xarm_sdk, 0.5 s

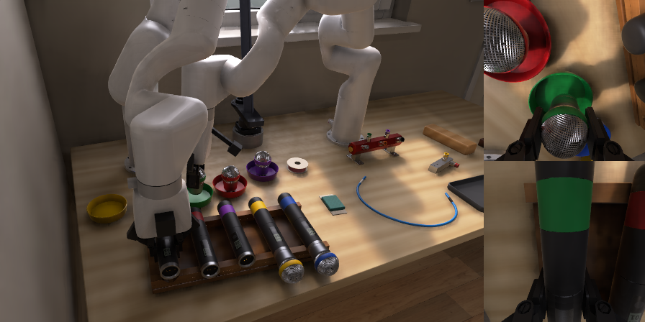R 475 -326 59, -5 0 -100, 1 100 0, 34. L 262 -224 74, 9 -8 -99, 91 -40 11, 46. Camera 1023 -362 585, -81 27 -52, 30 95 4
right.set_servo_cartesian([474.6, -326.1, 58.6, 180.0, -2.6, 179.6])
right.set_gripper_position(329)
left.set_servo_cartesian([261.7, -223.7, 74.2, 173.5, 1.9, 66.0])
left.set_gripper_position(443)

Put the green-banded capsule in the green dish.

right.set_servo_cartesian([474.3, -325.9, 43.1, 180.0, -2.6, 179.2])
right.set_gripper_position(0)
left.set_servo_cartesian([261.1, -224.0, 55.3, 173.3, 2.1, 65.9])
left.set_gripper_position(357)
